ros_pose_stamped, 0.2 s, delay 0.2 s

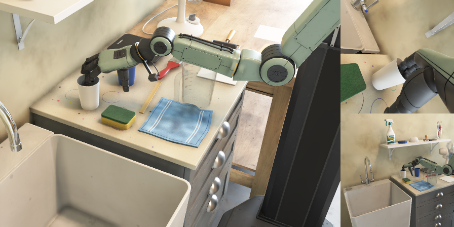R 259 -682 81, -15 -38 -91, 51 -82 25, 108, tips 19 -13 147, 27 125 149, 5 103 150, -16 132 144. Camera 1256 -26 867, -73 -31 -60, -42 91 5
pose: {position: {x: 0.2586, y: -0.6823, z: 0.0807}, orientation: {x: 0.946, y: 0.248, z: -0.126, w: 0.167}}
gripper: {position: 0.1081}
thumb: {thumb_x: 0.0194, thumb_y: -0.0130, thumb_z: 0.1475}
index: {index_x: 0.0273, index_y: 0.1251, index_z: 0.1491}
middle: {middle_x: 0.0052, middle_y: 0.1031, middle_z: 0.1497}
ring: {ring_x: -0.0163, ring_y: 0.1320, ring_z: 0.1435}

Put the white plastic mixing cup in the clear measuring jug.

pose: {position: {x: 0.2622, y: -0.6845, z: 0.0784}, orientation: {x: 0.946, y: 0.248, z: -0.125, w: 0.168}}
gripper: {position: 0.1075}
thumb: {thumb_x: 0.0193, thumb_y: -0.0128, thumb_z: 0.1476}
middle: {middle_x: 0.0052, middle_y: 0.0986, middle_z: 0.1497}
ring: {ring_x: -0.0163, ring_y: 0.1321, ring_z: 0.1435}
